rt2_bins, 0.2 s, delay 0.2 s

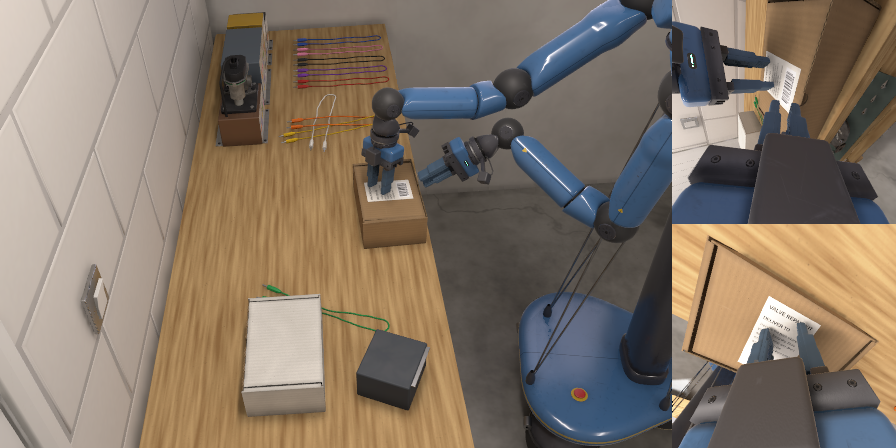R 681 62 963, 9 11 -99, 80 -60 0, 34. L 567 47 980, 84 20 -50, -49 -11 -87, 13. Base. Camera 550 1419 2056, 13 -73 -67, -99 -14 -5

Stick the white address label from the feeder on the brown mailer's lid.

0 127 127 125 128 128 128 162 117 158 145 128 128 128 110 128 128 128
